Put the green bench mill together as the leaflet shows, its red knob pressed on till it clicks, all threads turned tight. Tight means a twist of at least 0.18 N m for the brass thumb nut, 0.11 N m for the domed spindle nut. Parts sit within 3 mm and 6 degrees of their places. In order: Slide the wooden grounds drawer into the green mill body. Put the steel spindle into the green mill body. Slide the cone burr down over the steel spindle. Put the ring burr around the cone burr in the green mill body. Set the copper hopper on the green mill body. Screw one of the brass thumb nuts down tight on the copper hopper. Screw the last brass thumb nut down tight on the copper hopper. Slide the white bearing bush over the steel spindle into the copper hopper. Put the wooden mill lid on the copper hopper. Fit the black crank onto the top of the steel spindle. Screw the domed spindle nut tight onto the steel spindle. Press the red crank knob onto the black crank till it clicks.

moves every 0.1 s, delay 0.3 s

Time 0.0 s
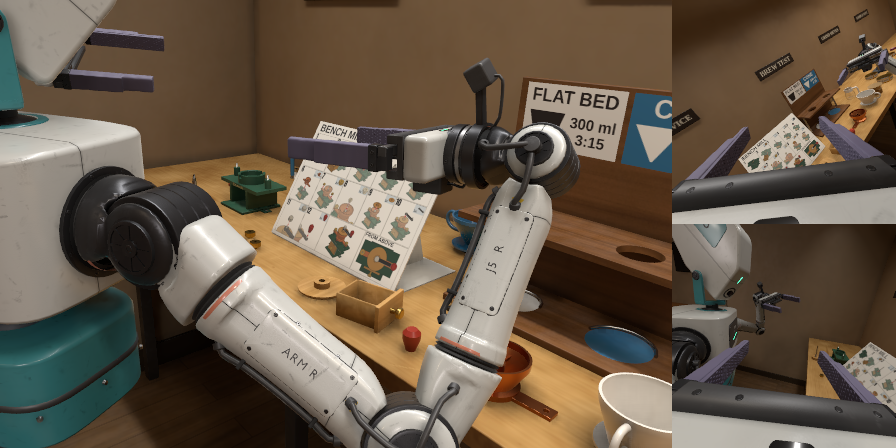C521 R500539420421507561561504579128e521596350 L429521482598507516512540409128e326579491

hold
R500498500 L500498500
R500492500e500492500 L500492500e500492500
R500484500e499484500 L500485500e500485499
R500479500e500478500 L500479500e500479500
R500475500e502476500 L500475500e501474502
R500475500e502476500 L500475500e501475502
R500477500e501478500 L500477500e501477501
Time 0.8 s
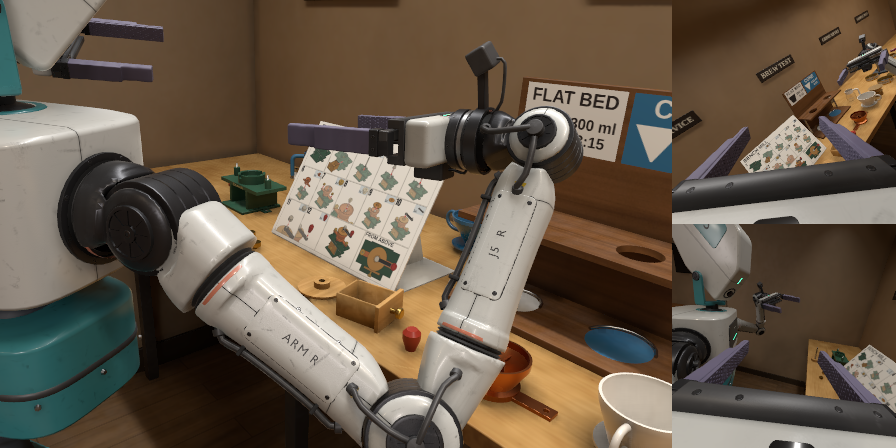C521 R500534420421507561561504579128e521592350 L429516482598507516512540409128e327576491

R500480500e500480500 L500480500e500480500
R500481500e500481500 L500481500e500481500
R500482500e499482500 L500482500e500482499
R500481500e499481500 L500481500e500481499
R500481500e499481500 L500481500e499481499
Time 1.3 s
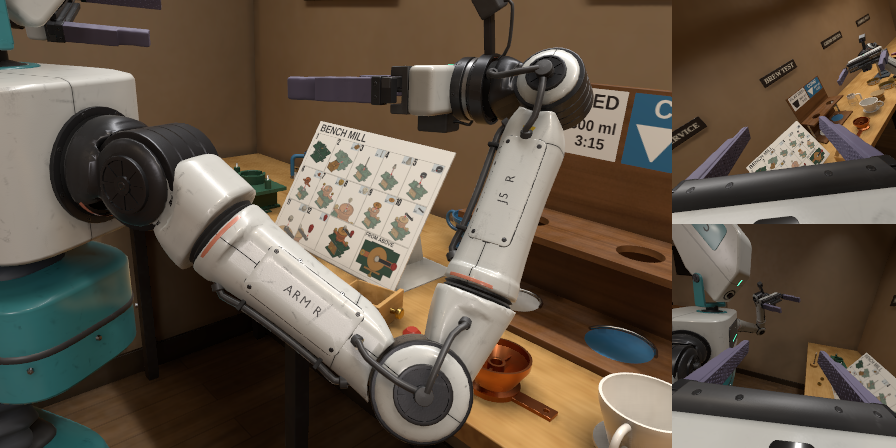C521 R500521420421507561561504579128e522579350 L429503482598507516512540409128e327562492

R500485500e497484500 L500484500e498484498
R500492500e497491500 L500492500e498491498
hold
L500500500
hold
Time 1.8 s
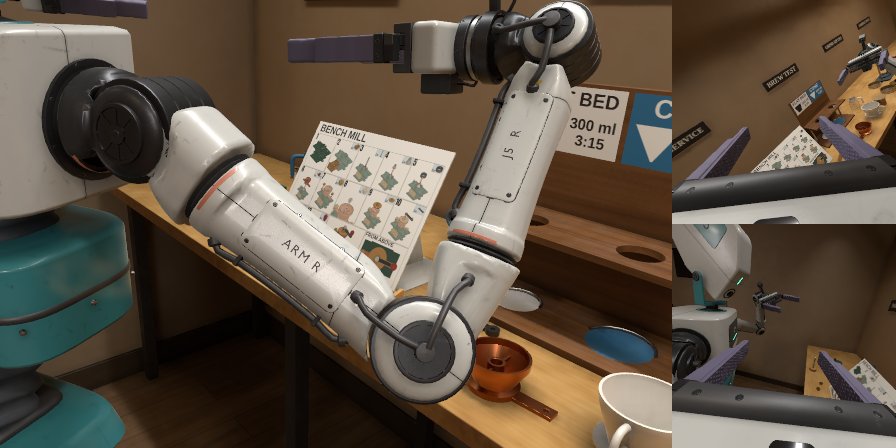C521 R500512420421507561561504579128e521569350 L429493482598507516512540409128e327552491

hold
R501502501500500500490 L499501502500499501500
R505514506497499498500 L496510510500495503500
R509528511494499495500 L492520518499490506500
R513541517492498492500 L488527523499487509500
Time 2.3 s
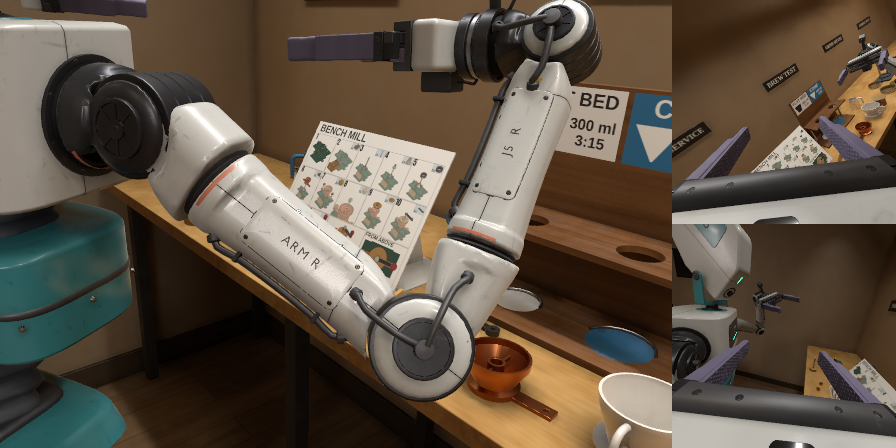C521 R500512420421507561561504579128e521568350 L429494482598507516512540409128e326552491

R517550521491498490500 L487529525498485510500
R519554522490498489500 L487529526496485509500
R520554522490498488500 L487529525496485509500
R520554521491498488500e509485500 L486529525495485509500
R520554521492499487500 L485529525494485508500
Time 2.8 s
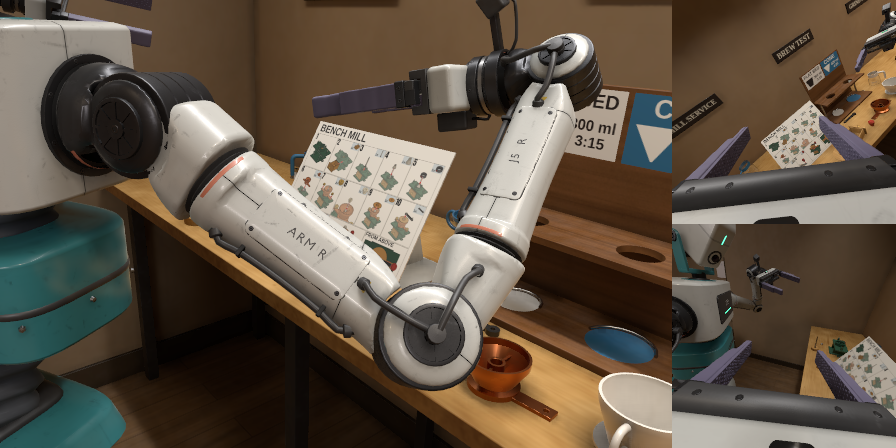C521 R506532428421524556559506581118e522567350 L423506493591521537526540412128e319550489

R520554522492499487500 L486529524493485507500
R520554523492498487500 L486529524493485506500
R521554522493498486500 L486529524492485506500
R521553522494499486500 L485529524491485505500
R521553523495499486500 L485528523491485504500
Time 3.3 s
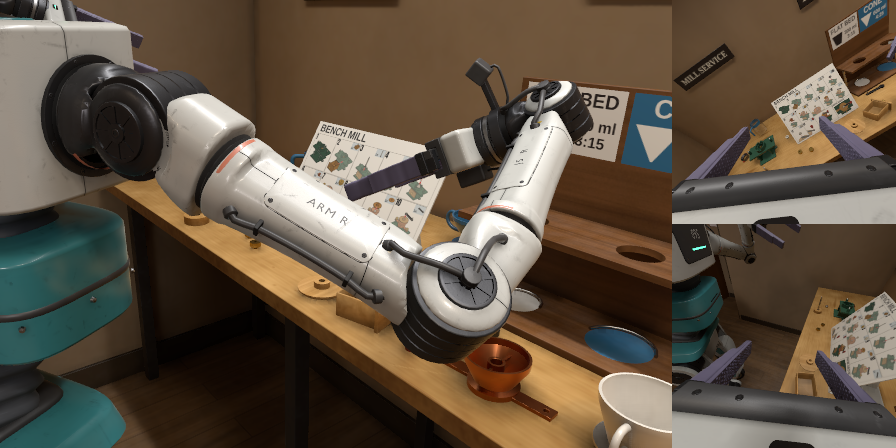C521 R517562440427550546556507582118e527559352 L416522507573538557545536418128e316548488

R521552523495498486500 L485528522491485503500
R518546521496499488500 L486528522491485502500
R512539518498500490500 L486529522490485501500
R502530513499500494500 L486528522490485499500
R495521509 L486527522491485498500
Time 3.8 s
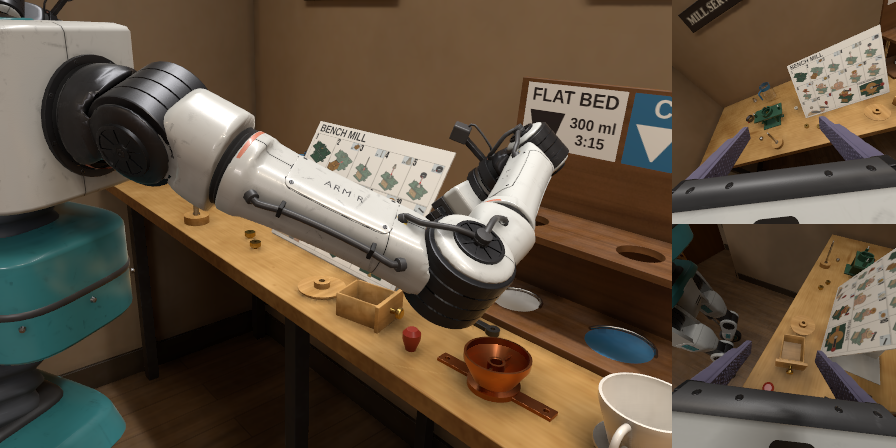C521 R529592452440572536553503585118e531557363 L408538520551554567565527429128e316550488

R495511505500500499500 L486528521491486498500
L486528521491486497500
L487528521492485496500
L488526520493485495500
L489523517494487495500
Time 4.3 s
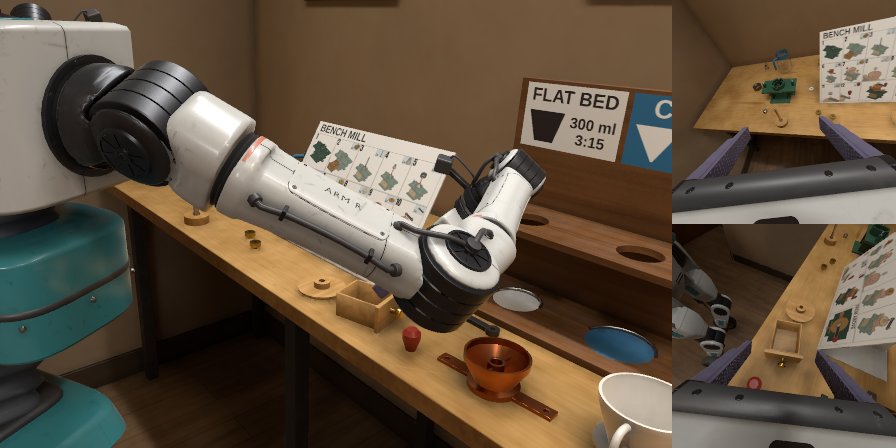C521 R529604457445577534553500585118e530562369 L400554532534565568583513446128e317554486

L491518514496490496500
L495509508498495497500
hold
L500500500500500500500
hold
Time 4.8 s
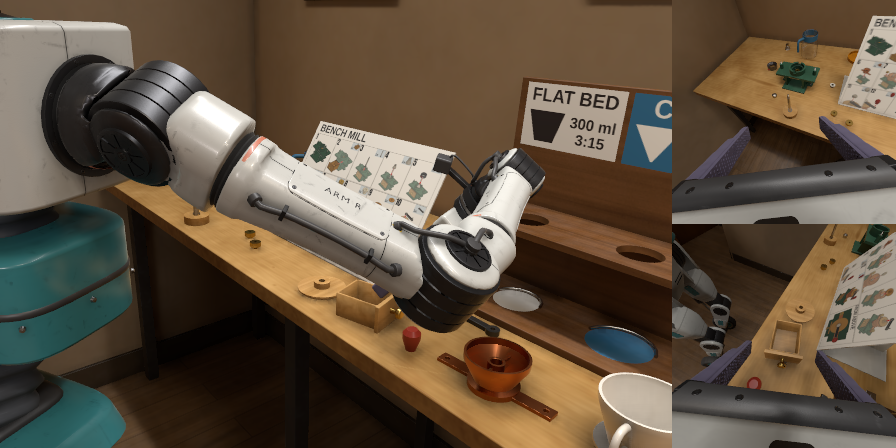C521 R529604457446577534553500585118e530562369 L394566541524571567594500466128e316559484

hold
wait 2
R499511501500502500500e496507498
R498521503500504500500
R497524503500503500500
R497521503500502500500
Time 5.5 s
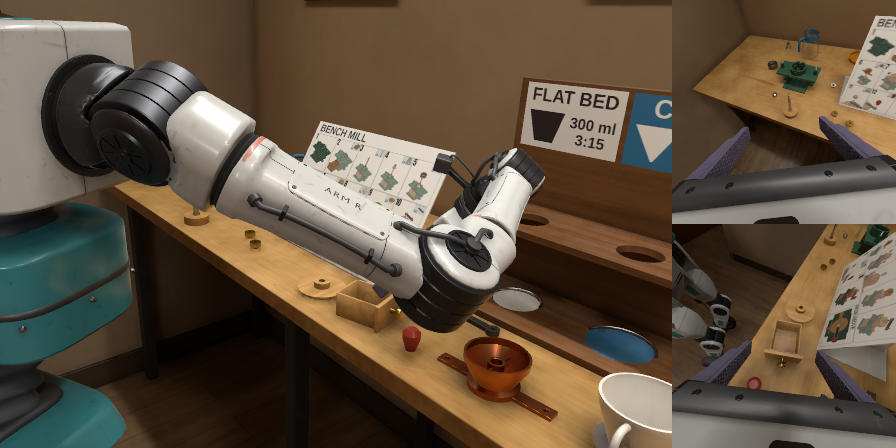C521 R529604457446577534554500584118e530562369 L394567542524571567594500466128e316560483

R496520503
R496520503
R496519503
R496516503
R498509501
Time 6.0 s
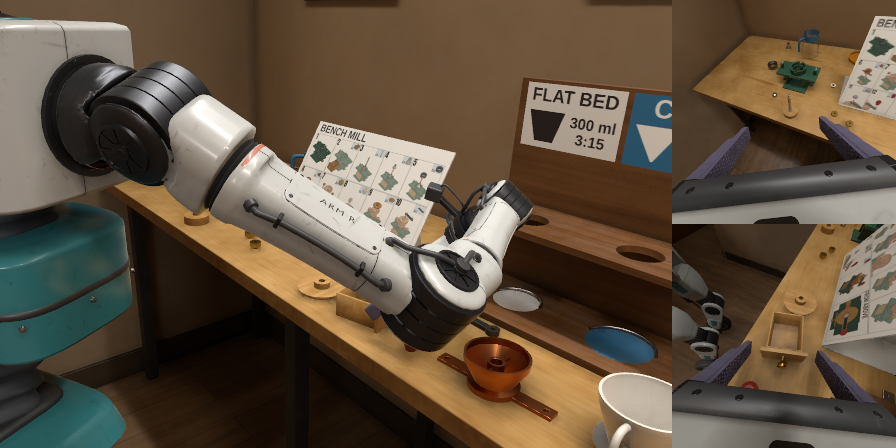C521 R527616459447576537557500582118e527567368 L394567542524571567594500466128e316559483

hold
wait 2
R500500500500500500460
R500500500500500500460
R500500500500500500460
hold
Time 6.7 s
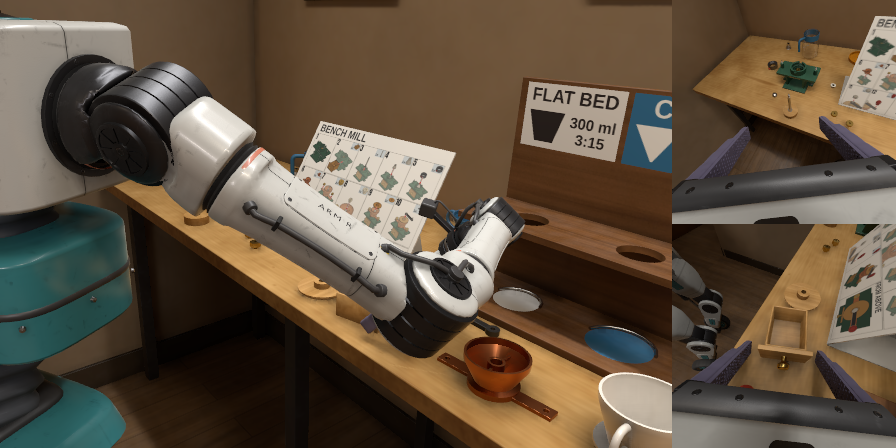C521 R526622459447576537557500582118e525569369 L394567542524571567594500466128e316559483

hold
R500500500500500500460
R500500500500500500490
R500500501500500500490
R500500501500500500490
R500500500
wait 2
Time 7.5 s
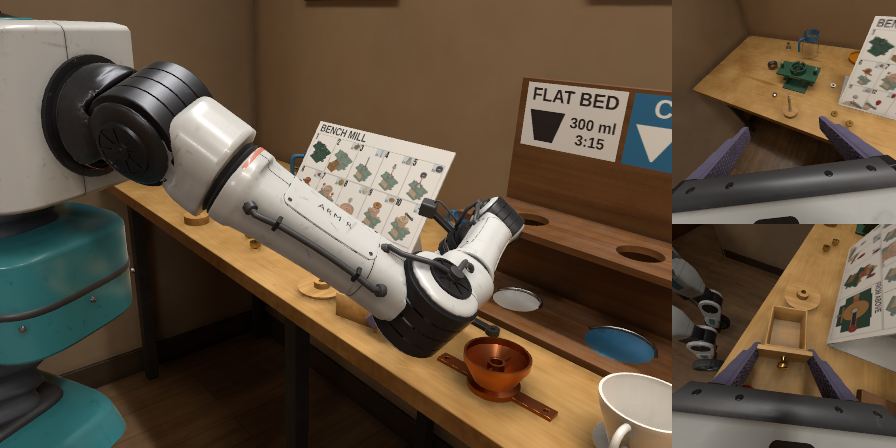C521 R526622460447577537557500582087e525569369 L394567542524571567594500466128e316559483

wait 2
R500485500
R498469502500503500500
R490459509500511499500
R481455517500519500500e502492482
R475454522500525501500
R473455524501528501500 L500500500
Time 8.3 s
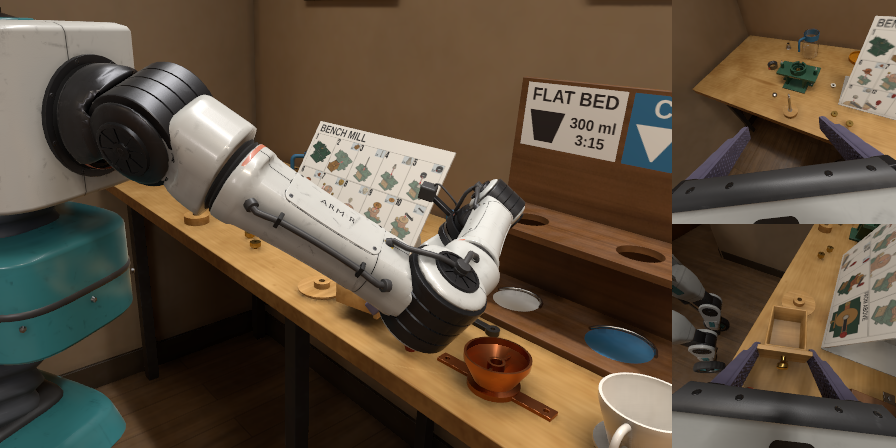C521 R525613460449577539561500580087e527567368 L394567542524571567594500466128e316559483

R472455524501529501500
R473455524501530501500e504497514
R473455524500530501500e503503533
R473456523500530502500e500505552
R474456523501530502500e495503569 L500500500e503503500
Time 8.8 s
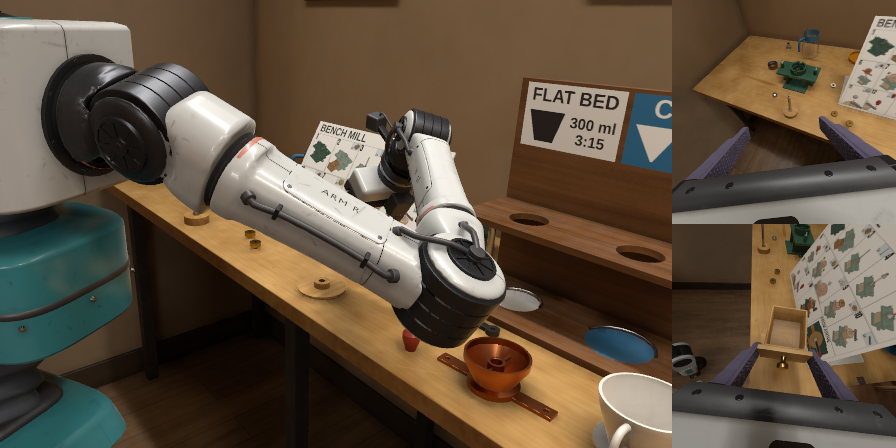C521 R512588473475577558592499540087e529561361 L394567542524571567594500466128e316559483

R474456522501529501500e489495581
R475456520501528501500e488475581
R476459518501526501500e487458572
R482468513500521500500e488458554
R488477509500515500500e490466535
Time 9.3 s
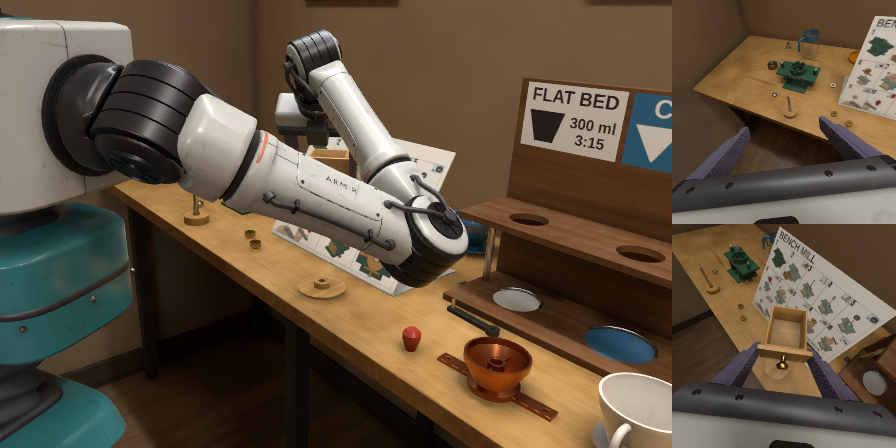C521 R497564485510577563599500485087e527562393 L394566542524571567594500466128e317560483

R495488505501507501500e495481515
R499496501501502501500e499494503
hold
R500500500
hold
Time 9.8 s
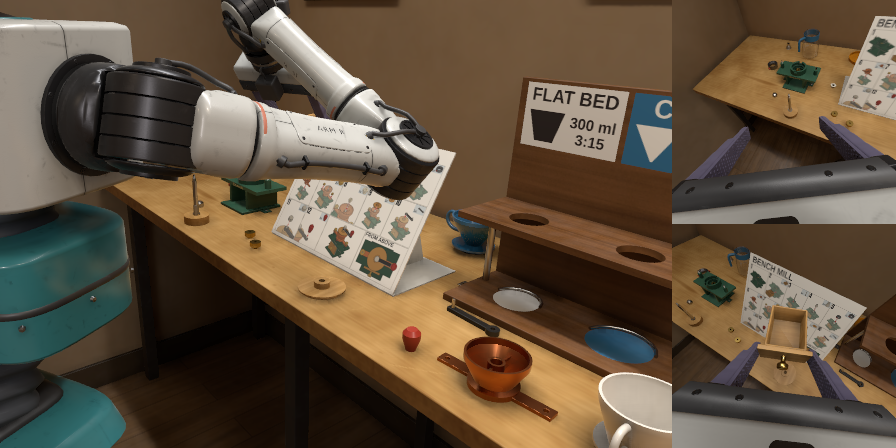C521 R490551491528577558590500457087e522544418 L394567542524571566594500466128e317560483

B500500505
B500500515
R499500500500500499500 B500500526
L499500500 B500500536
L498500500 B500500545
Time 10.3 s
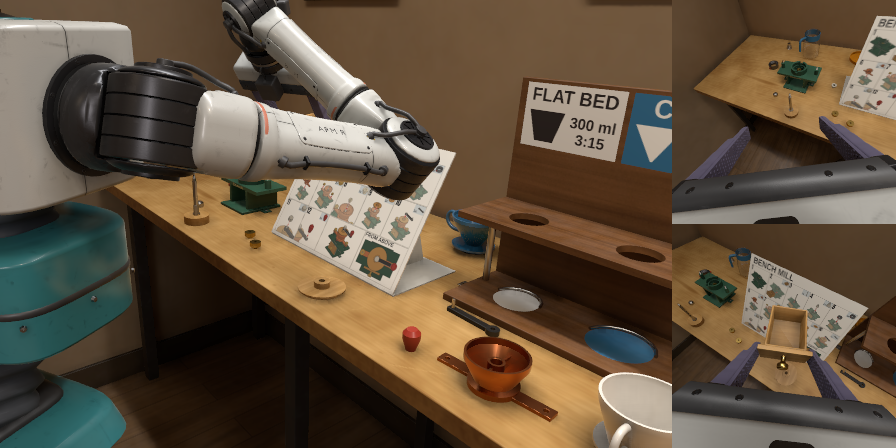C521 R489551491527577559591501458087e522544419 L393566541523571567594500467128e316560483

R499500501 B500500553
B500500560
B500500567
B500500572
B500500575
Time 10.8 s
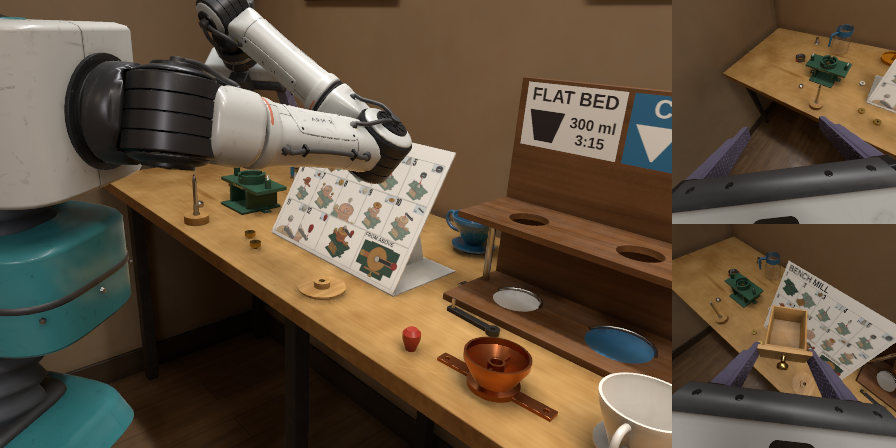C521 R470551505517576562596500473087e516544437 L366566538512571570599500483128e302560469

L499500500 B500500577
B500500578
R499499500 L500500499500499500500 B500500577
B500500574
B500500570
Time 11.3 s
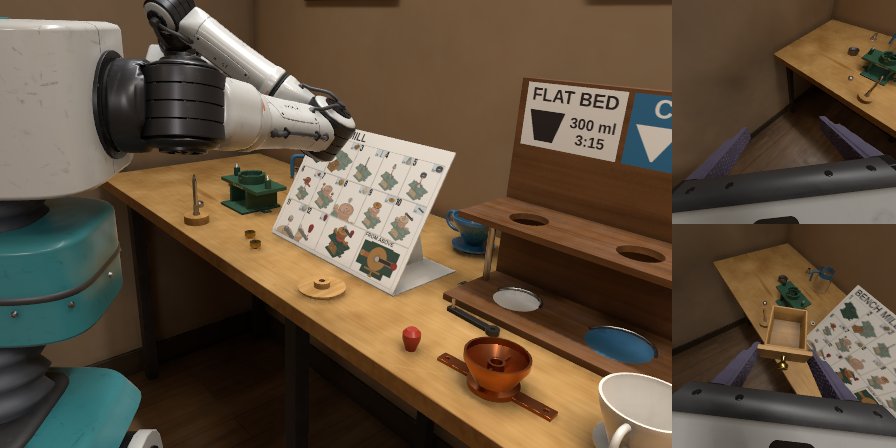C521 R433551520499577564600500502087e497544467 L325567522492571570599500512128e283560439

R501500500 B500500566
L500500501 B500500560
B500500552
R501500500 B500500543
B500500534
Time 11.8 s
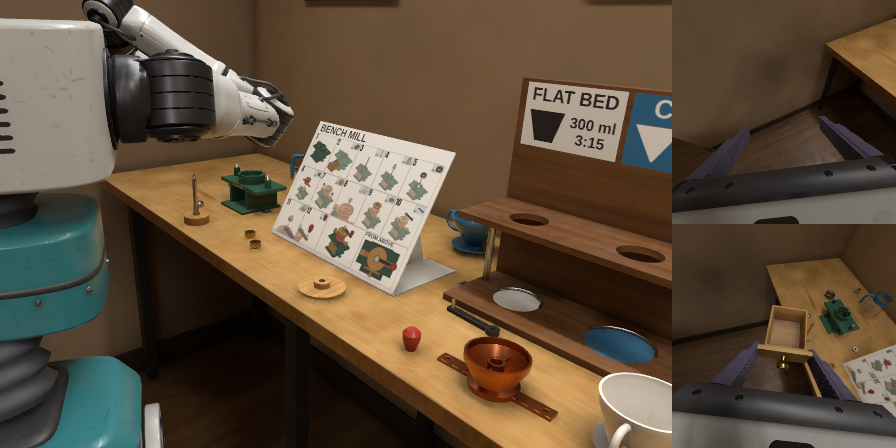C521 R395551524482576562596500529087e471544491 L291567497473571565592499539128e273560404

L501500500 B500500524
R501500500 L501500501 B500500513
R502500500 B501500504
B507500500
B516500500
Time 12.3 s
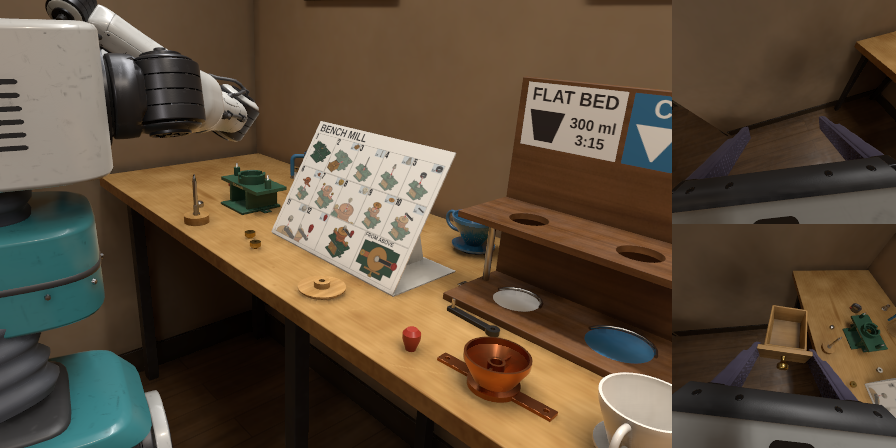C521 R377551522473576559591500542087e454544501 L277567481464571561586499551128e272560385

B526500500
B535500500
L500501501500501500500 B543500500
B550500501
B556500501
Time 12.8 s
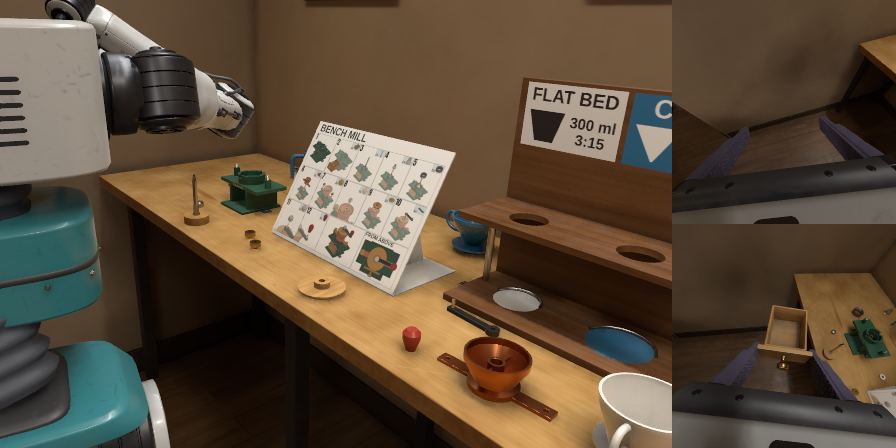C521 R373551529473576559591500542087e451544507 L273566488464570561586500551128e269560390

B561500500
L500500501 B564500500
B566500501
B567500501
B567500500
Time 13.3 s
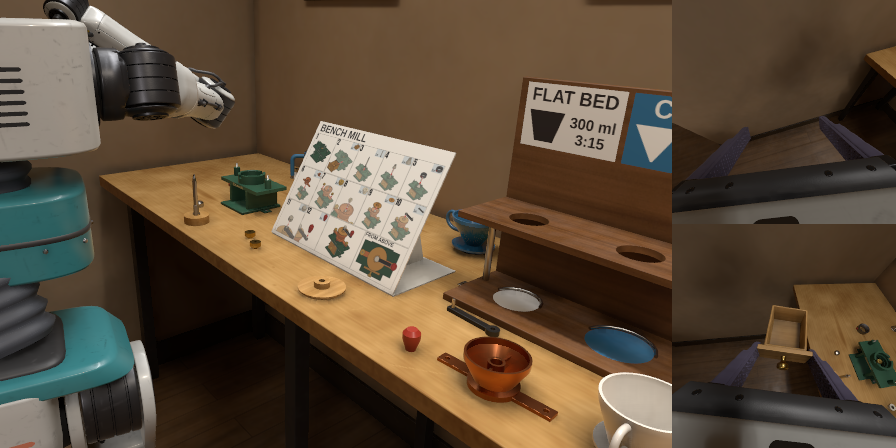C521 R359551556473576559591500542087e437544532 L259567515464570561586500551128e256560414

B565500500
B561500501
B557500501
B551500500
B545500500
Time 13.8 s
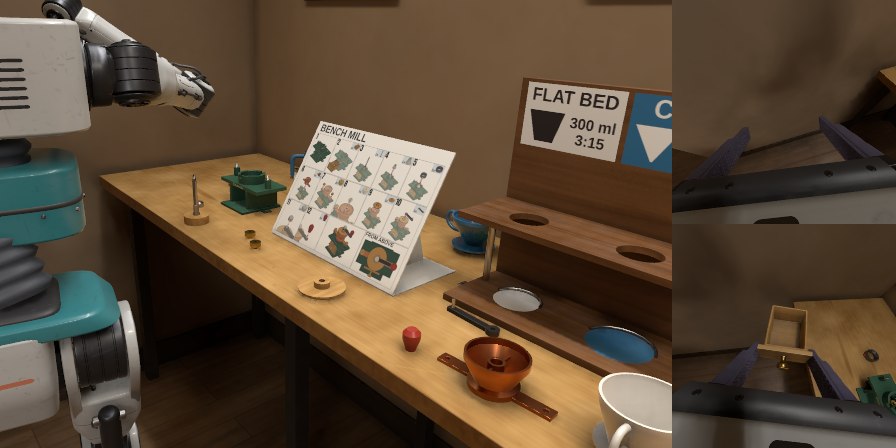C521 R341552589473576558591500542087e420544565 L241567548464571561586500551128e239560447

B537500500
B528500500
B519500500
B510500500
B503500498
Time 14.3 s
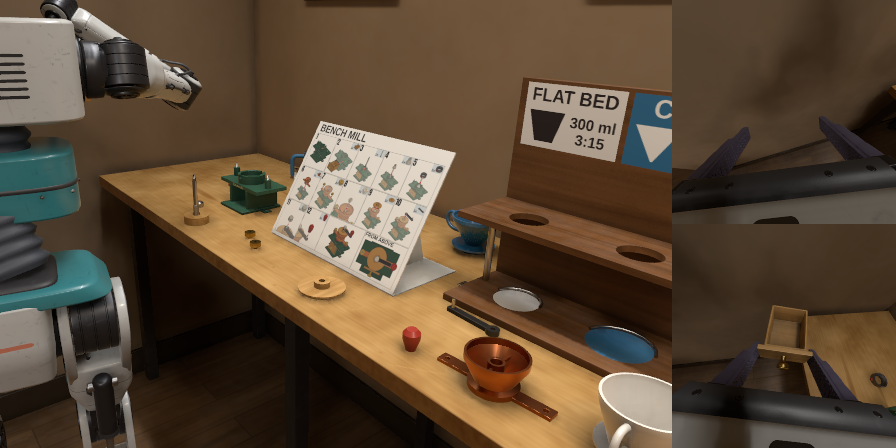C521 R329552611473577558591500542087e407544589 L229567570464571561586500551128e226560471

B500500492
B499500484
B500500474
B501500466
R501500500 L501500501 B501500458
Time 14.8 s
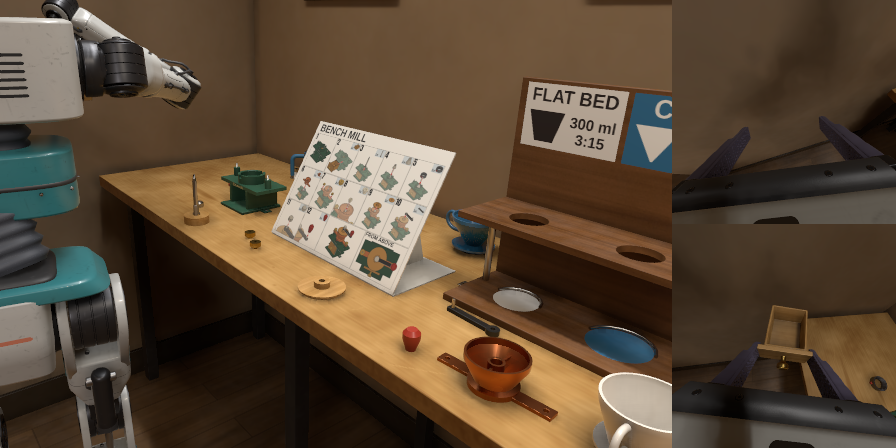C521 R330551615474576559591500541087e405544593 L229566575465570562587500550128e223560477

B500500450
R501499500 B500500443
R501499500500501500500 B500500438
B500500433
R500500500 B500500428
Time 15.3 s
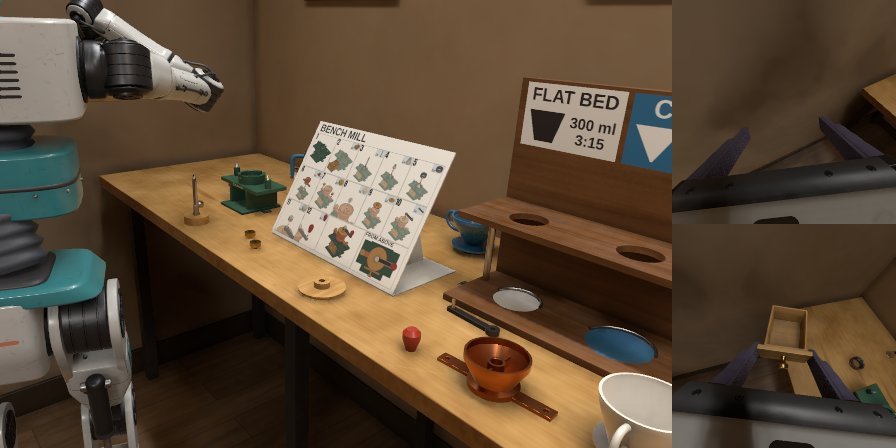C521 R352551616483576562597500526087e421544584 L246567593475571566594500535128e225560495

L501500500 B500500424
R501500500 B500500422
B500500421
L500499500 B500500420
B500500420
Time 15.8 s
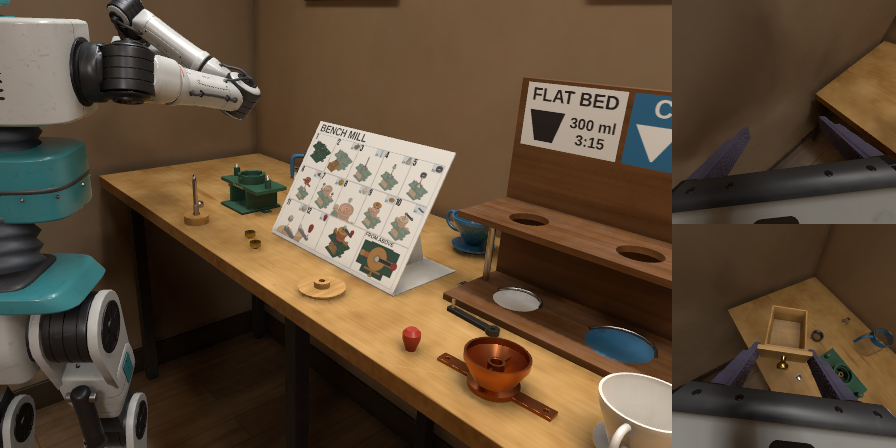C521 R389551611501576564600500498087e446544562 L281567618494571571600500509128e234560528

B500500422
B500500425
B500500428
B500500432
B500500437
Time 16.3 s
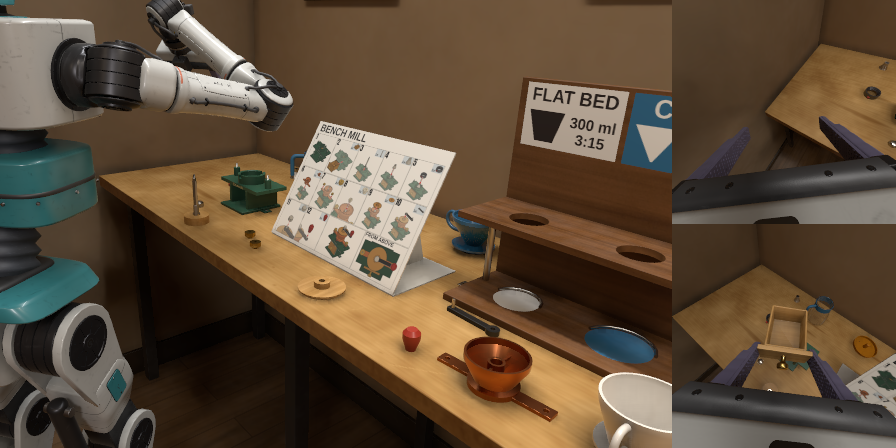C521 R428551593521576561595500468087e467544529 L327567632516571569598500478128e254560562

B500500443
L499500500 B500500449
R499500500 B500500457
B500500465
R499499501 L499500500 B500500473
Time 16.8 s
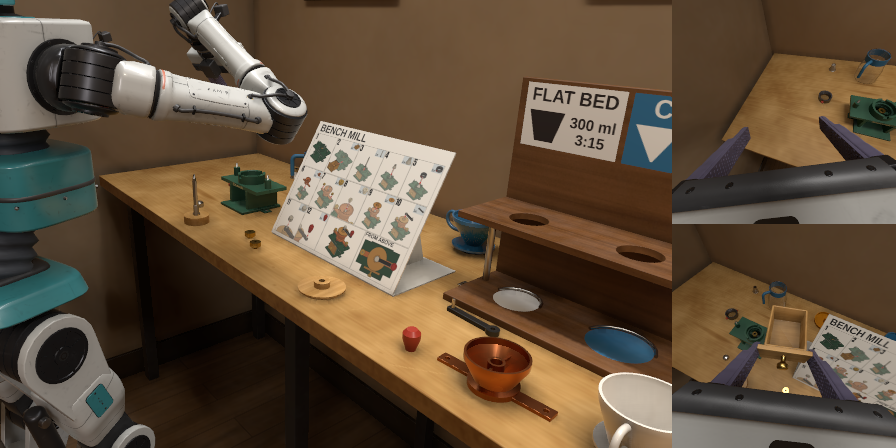C521 R453551571535576554584500446087e476544498 L365566634532571563589500455128e278560584

B500500481
L499500500 B500500490
R499500501
L499500500
hold
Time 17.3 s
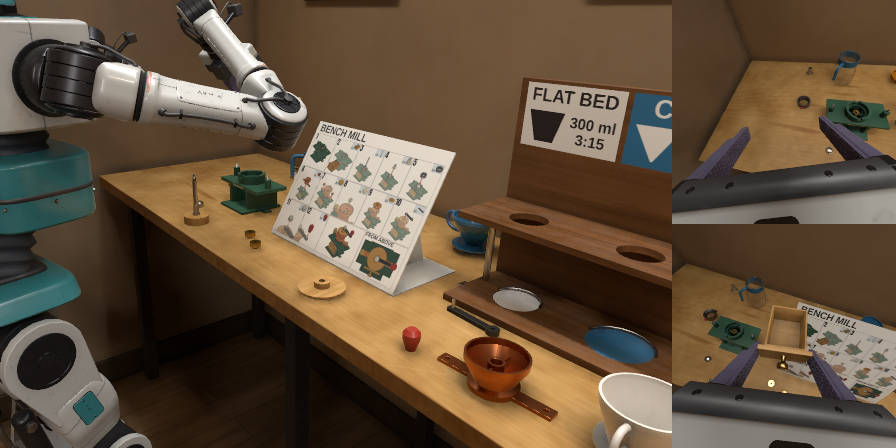C521 R463551559541576550577500437087e478544483 L381566631539571559584500445128e292560592

hold
R500500500500499500500
R500500500
hold
hold
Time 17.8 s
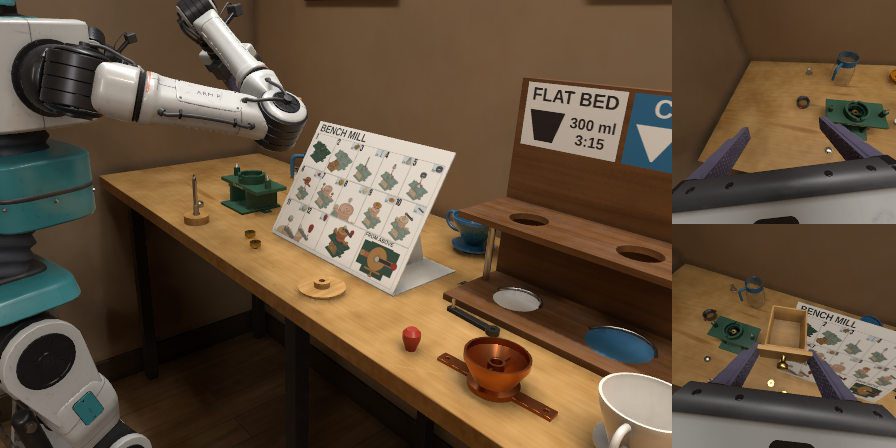C521 R463551560541576550577500437087e477544482 L381566631539570559584500445128e292560592

L507504486500507500460
L515509471500514500460
L522513459500520500460
L526516451500524500500
L527517447500526499500
L527517446500526499460
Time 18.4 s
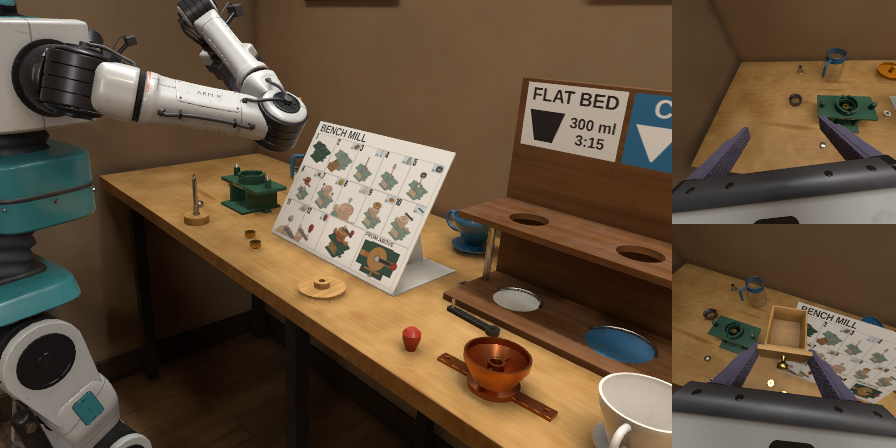C521 R463551560541577550578500437087e478544482 L384568625545570555578500437128e291561591

L527517445500526499460
L527517446500526499469
L524517453500523499500
L521517462499519500500
L517517478499511500500
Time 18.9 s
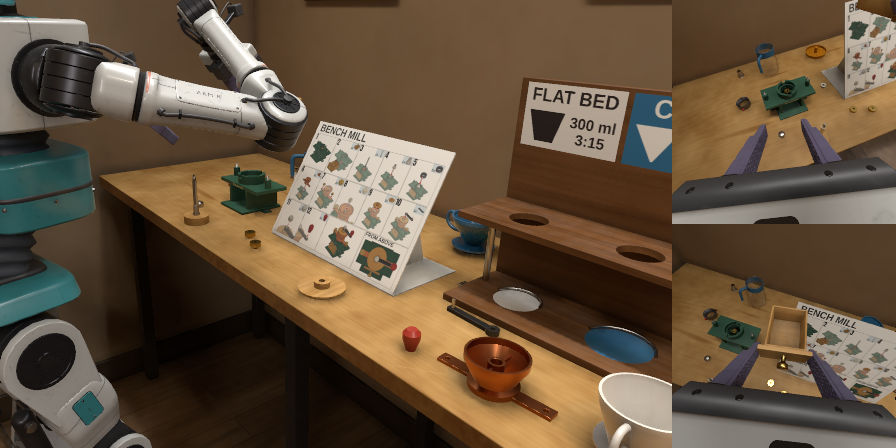C521 R463551560541577550578500437087e478544482 L399578596566570529540500408052e290567588

L513516494
L507510500500501500500
hold
hold
hold
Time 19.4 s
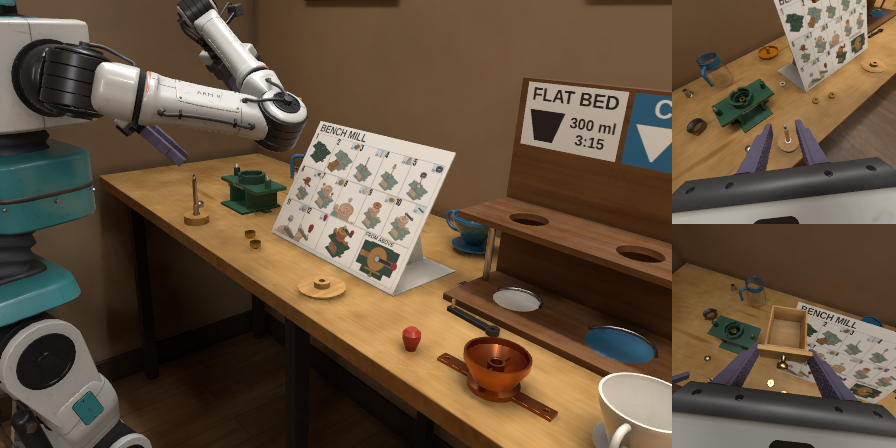C521 R463551560541577550578500437087e478544482 L410587580571569509513500401042e295572585

L500500500
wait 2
L505510501
L509519502
L509523502
L506522501
L505522501
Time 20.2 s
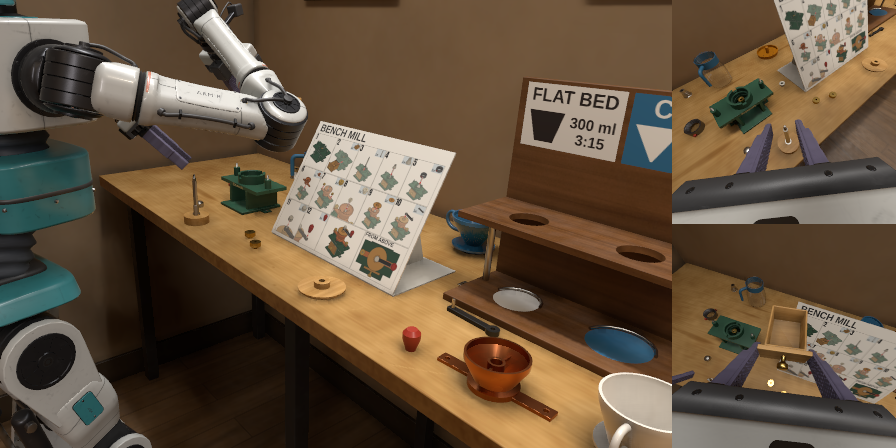C521 R463551560541577550578500437087e478544482 L411590580571570509513500401042e295573585

L505522501
L505521501
L504518500
L502511500
L501503500
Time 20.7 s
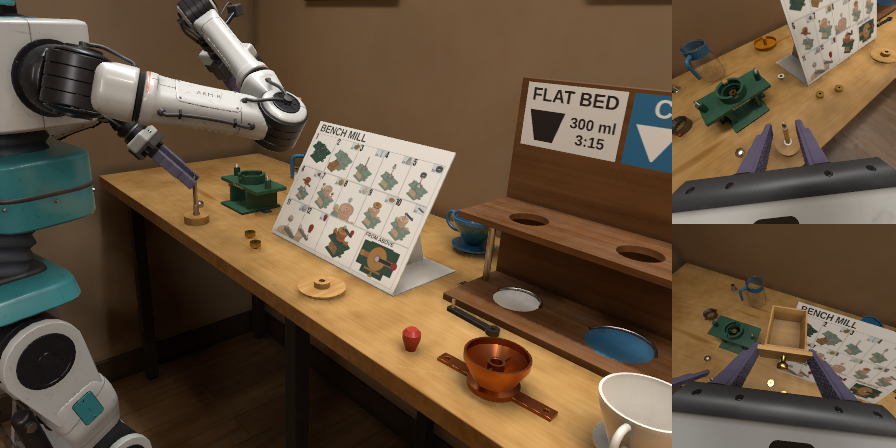C521 R463551560541577550578500437087e478544482 L415602581571570509512500401042e296578581

hold
hold
L500500500500500500460
L500500500500500500460
L500500500500500500460
L500500500500500500464
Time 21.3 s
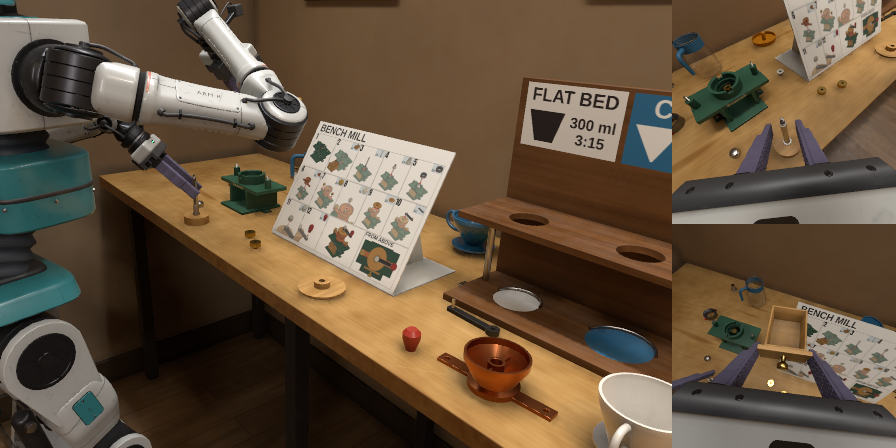C521 R463551560541577550578500437087e478544482 L416607581571570509512500401042e296580579

hold
hold
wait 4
R488506495500501500500e501496500 L500485501
R474514490e502491500 L498471504500498500500
R463519486500502500500e502486504 L490465515500492500500
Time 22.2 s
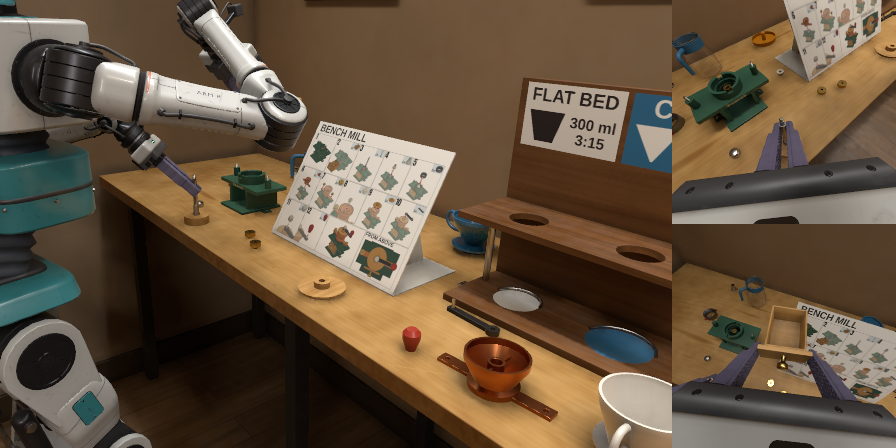C521 R463551560541577550578500437087e478544482 L416607581571570509512500401009e296580579

R457523483e499482510 L481467528500486500500
R453525482500502501500e496476517 L474469539500482500500
R452526482500503501500e489473527 L471471544500479500500
R453527484499503501500e482475535 L470472545500478500500
R454530488499502501500e474478541 L469472545501477500500
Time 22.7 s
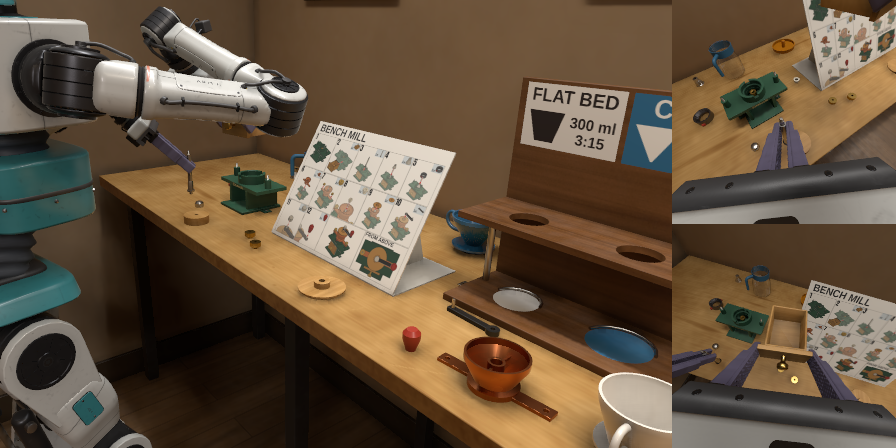C521 R445561553542576549576500435087e478538484 L410592590569570519527500404009e296576583

R456534497499503501500e467477543 L469473545501477500500
R460536508500503501500e463475541 L469473544500478500500
R470537522500503501500e463473533 L470474543500479500500
R481537533500503501500e467478525 L472476538500481500500
R492534542500503501500e475494518 L478481530501485500500
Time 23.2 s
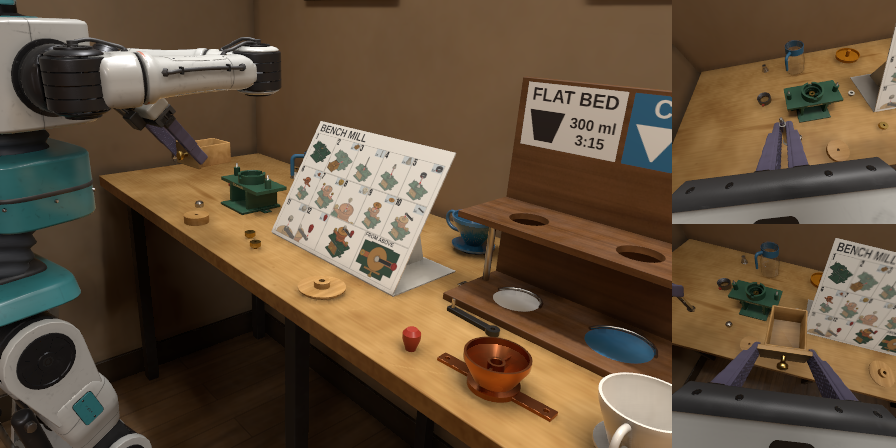C521 R420578548545576547572499431087e466524504 L393576614555569546565500424009e292568587

R499530548500503501500e483510513 L485486521501489500500
R504527551500502501500e490518509 L492493510
R507526551501502501500e490518508
R508525551 L500500500500500500500
R508525549501501501500e486526508 Le502501500
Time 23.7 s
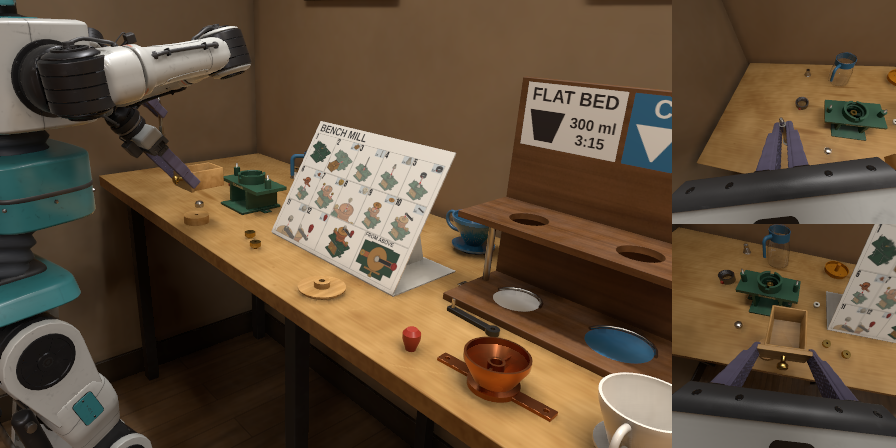C521 R413597569549576543567499426087e449518519 L381566631540569560584500445009e293563591

R507524539501501501500
R505524527501501500500
R503523514
R501521505
R501513500
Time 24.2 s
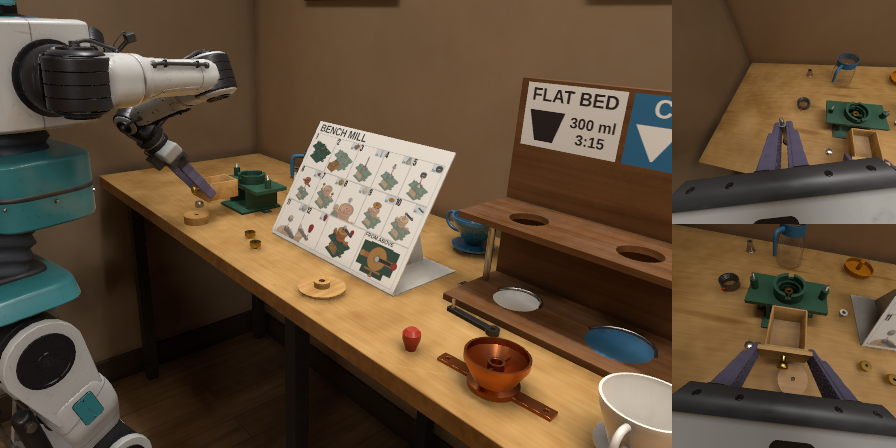C521 R417611593549576542565500424087e441530524 L381566631539569560584500445009e293562591

hold
R500500500
hold
hold
hold
hold
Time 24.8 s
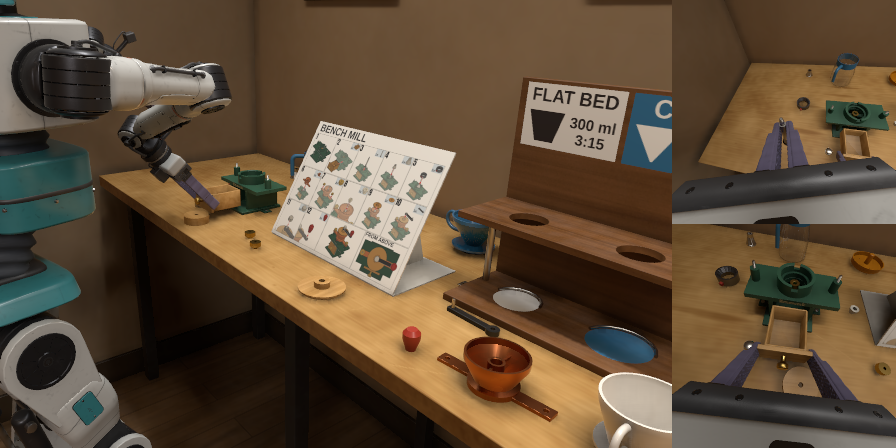C521 R418618596550576542565500424087e438536524 L381566631540569560584500445009e293562591

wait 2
R501501500
R503502500499500501500
R504504501
R504503502
R504501502
R504500503
R504500504
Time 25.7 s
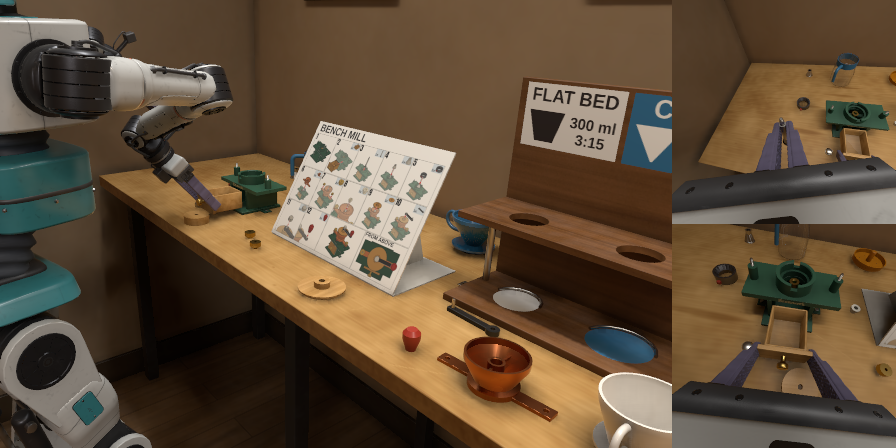C521 R419619596549577541564500424087e438536524 L381566631540569560584500445009e293562591

R504500504
R505499503
R504499503
R503499502
hold
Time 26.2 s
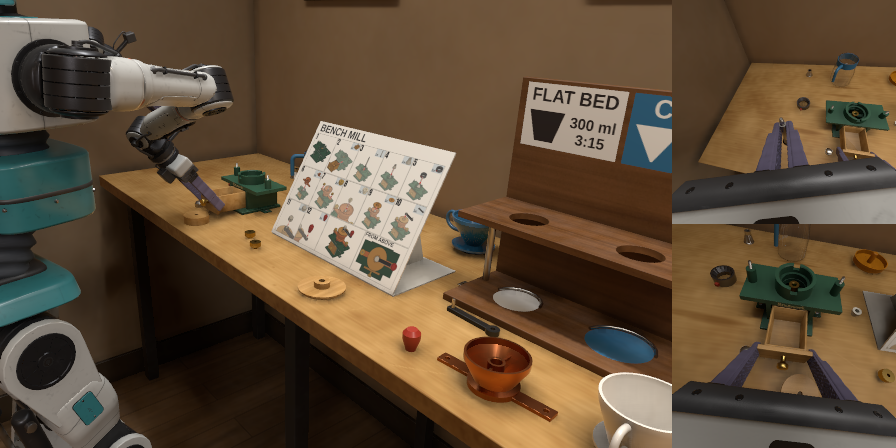C521 R421619598549577541565500424087e439537524 L381566631540569560584500445009e293562591

R500500500
hold
R500500501
R504500504
R508500507
R511499508
R511499508
